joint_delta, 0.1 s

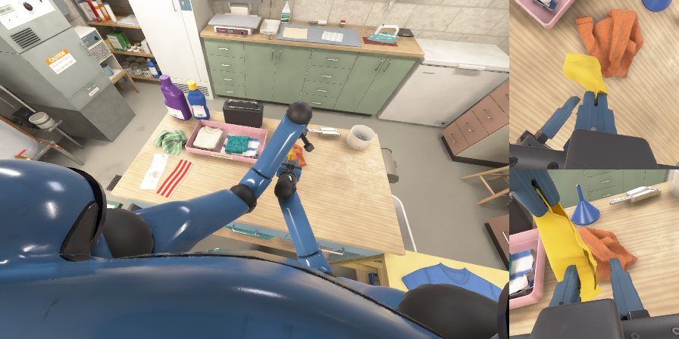R joints -31 -1 109 -40 -56 44, 572 -55 202, 90 -8 -44, -9 -100 0, 36. L joints -29 36 93 -10 -112 56, 604 -30 291, 33 0 -95, 51 -84 18, 2. Torso joints 839. Base. Camera 98 14 850, 52 11 -85, 21 -98 0

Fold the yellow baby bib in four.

R502503493500505501500 L500500500500500501498 B500500500
